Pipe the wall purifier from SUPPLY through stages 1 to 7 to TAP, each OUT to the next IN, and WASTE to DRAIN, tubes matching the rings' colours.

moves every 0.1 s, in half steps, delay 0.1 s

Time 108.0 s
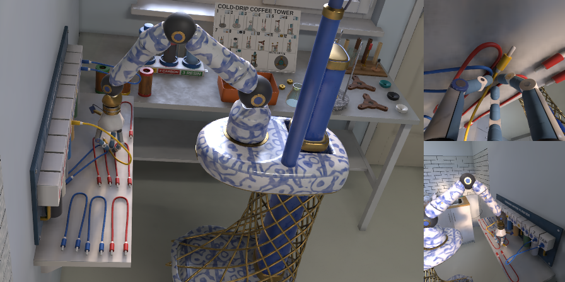C536 R454813644502600495591500540013t500489645i513507647m486510646e502686636

Rt500501502i496498500
Rt500501502i496498500m498498501
Rt500497502i496497500
Rt500496501i495497499
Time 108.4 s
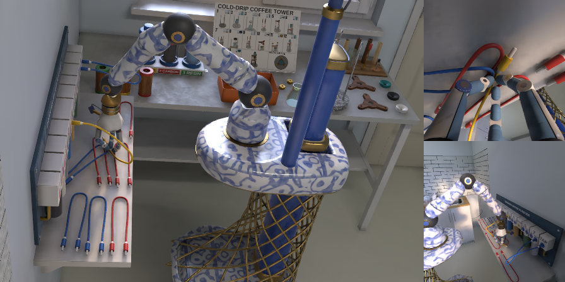C536 R454813643502600495591500541009t500492645i509506647m486512646e502686635

Ri494496499
Ri494496499
R500502500i494496499
R499486502i494496499
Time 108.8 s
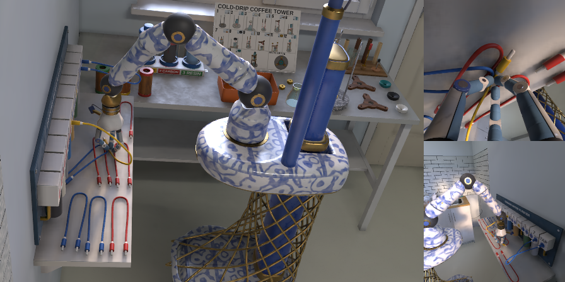C536 R454813644502600495591500540007t500490645i506504648m486510646e502686635

R500464502501492506500t500505498i490493493m507494496
R502442501505476513500t500513494i481489486m518489490
R505434503507464521500t500519490i478487480m523486485
R505432503508456525500t500517490m519489487
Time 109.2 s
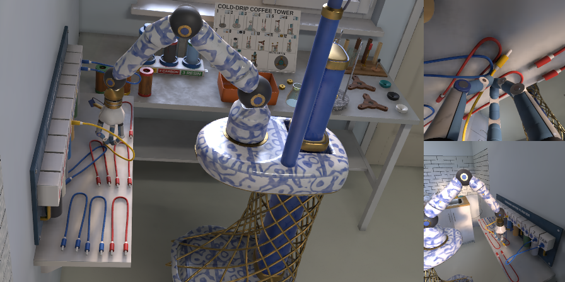C536 R454804644496600497586505551000t500491645i500502646m490506644e506680635

R502436508507454523500t500499502i500499501m497502503
R499440513509452521500t500502502i500498501m500501503
R495446524510452516500i503500501
R493450532511450510500t500506499m504498500
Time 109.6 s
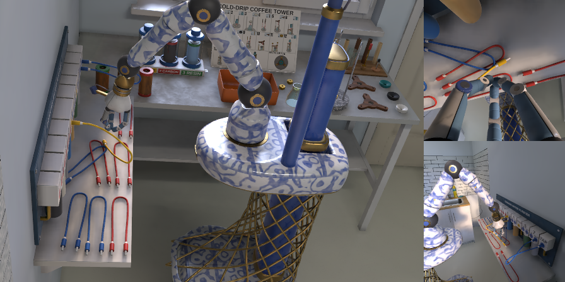C536 R454791646480598499562514577002t500490648i502503648m488507647e519669639

R489454542510450506500m505497500
R485456549511448502500m505497500
R483458549510448500500m506497499e514494542
R480464546510450500500i498496498m504498498e509498539
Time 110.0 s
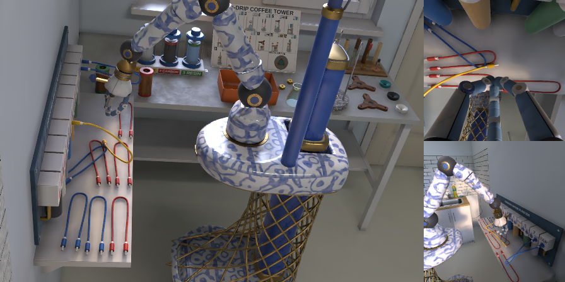C536 R451781655476597498528509596000t500493648i504505648m491505648e525665646

R475472534510458500500t500506497i495494496m506497496e500502527
R471484517508468500500m506497496
R472494504506480499500
R480500501504488499500
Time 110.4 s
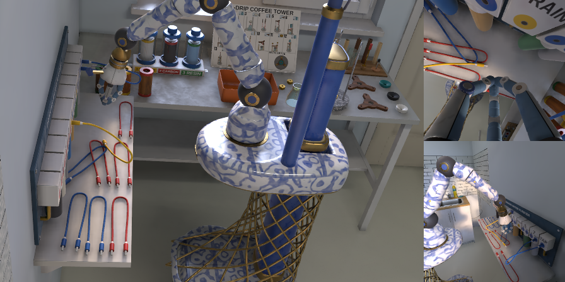C536 R445776661477597497500503600000t500493647i504505647m491504647e525665652

R485500497502492500500t500505498i496495497
hold
Ri496496497
R500500500t500504497
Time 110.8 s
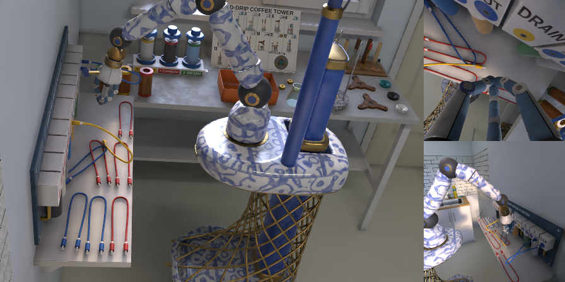C536 R443776661478598498495501600000t500493647i504505647m491504647e522667652

hold
Rm505497497
hold
R503500495500504500500t500503498i498497497m504498497
R507500486500514498500t500496500i504501499m499501499
R512500473499526496500t500489500i511505500m493504500
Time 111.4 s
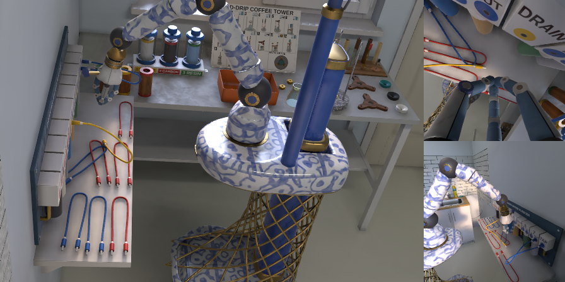C536 R443776660478598498498501600000t500493647i504505647m491504647e522667652

R519500459497538495500t500488500i513506500m492505500
R524502451497546495500
R526502451496548493500m496503500
R524504451496548493500i502501500
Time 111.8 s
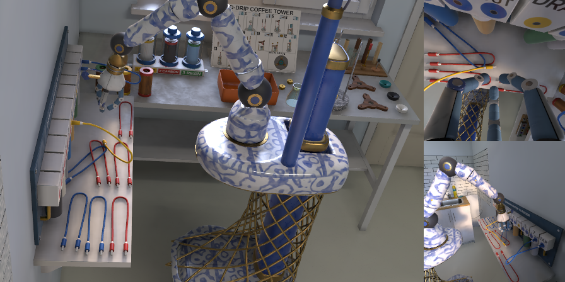C536 R447776651482598502526503596022t500481646i516510646m484508646e524665645

R522506454496548493500
R520512461496550493500i500499500
R516522470496550493500t500501500m501500500
R508534480497548495500i499499500
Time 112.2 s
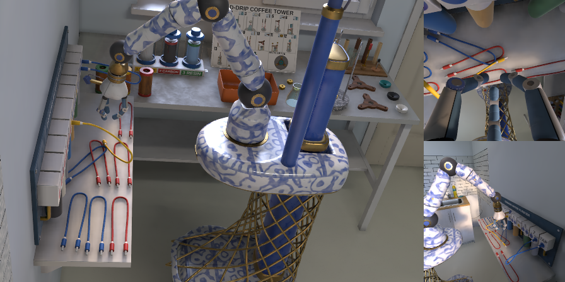C536 R452778643488599505559503580024t500480646i517510646m483509646e524665637

R502544491497548495500
R500550498496548493500
R498554500496548493500
R499556502497542495500
